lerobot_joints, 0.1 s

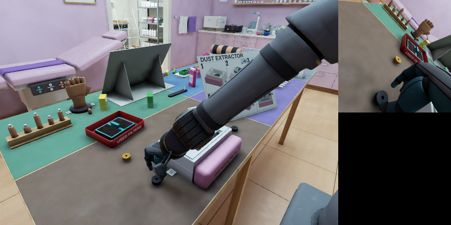R joints -32 17 -8 125 -71 16 96, 463 141 45, 0 0 -100, 100 -8 0, 20, tips 13 17 104, 13 62 105, 5 37 62. Torso joints 513. Base. Camera 182 385 428, 61 -63 -47, -71 -70 2
{"j1.pos": -32.0, "j2.pos": 16.6, "j3.pos": -7.7, "j4.pos": 125.1, "j5.pos": -71.3, "j6.pos": 16.3, "j7.pos": 95.9, "grip.pos": 25, "thumb_x.pos": 12.6, "thumb_y.pos": 16.8, "thumb_z.pos": 104.2, "index_x.pos": 13.1, "index_y.pos": 61.7, "index_z.pos": 105.2, "middle_x.pos": 4.9, "middle_y.pos": 36.9, "middle_z.pos": 61.8, "t1.pos": 513.3, "forward.pos": 0.0, "left.pos": 0.0, "turn_left.pos": 0.0}

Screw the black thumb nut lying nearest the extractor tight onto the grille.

{"j1.pos": -35.2, "j2.pos": 20.0, "j3.pos": -11.4, "j4.pos": 125.4, "j5.pos": -81.7, "j6.pos": 14.2, "j7.pos": 107.8, "grip.pos": 25, "thumb_x.pos": 12.7, "thumb_y.pos": 16.6, "thumb_z.pos": 104.2, "index_x.pos": 13.1, "index_y.pos": 61.8, "index_z.pos": 105.0, "middle_x.pos": 4.9, "middle_y.pos": 37.0, "middle_z.pos": 62.0, "t1.pos": 513.3, "forward.pos": 0.0, "left.pos": 0.0, "turn_left.pos": 0.0}
